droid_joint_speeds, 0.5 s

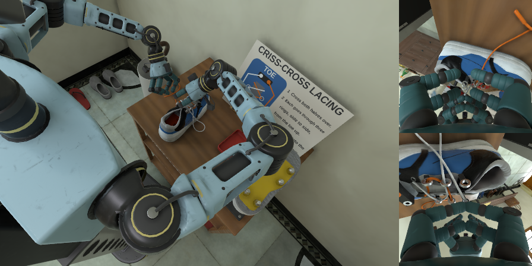R joints 82 23 -102 79 -57 63 49, 438 24 136, -33 50 -80, -92 0 38, 0, tips 19 -5 109, 19 6 109, -19 5 109, -19 -6 109. L joints 79 43 -105 89 -51 59 34, 430 84 114, -30 -60 -74, 93 0 -37, 14, tips 19 15 109, 19 -15 109, -19 -15 109, -19 15 109. Torso joints 717. Base. Camera 87 -280 820, 38 21 -90, 63 -77 9

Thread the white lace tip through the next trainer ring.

[-0.06, -0.01, -0.03, 0.00, -0.03, -0.06, -0.02, 1.00, 0.000, 0.000, 0.000, 0.000, 0.000, 0.000, 0.000, 0.000, 0.000, 0.000, 0.000, 0.000, -0.05, -0.06, -0.02, 0.01, -0.04, -0.09, 0.03, 0.88, 0.000, 0.000, 0.000, 0.000, 0.000, 0.000, 0.000, 0.000, 0.000, 0.000, 0.000, 0.000, 0.000, 0.000, 0.000, 0.000]
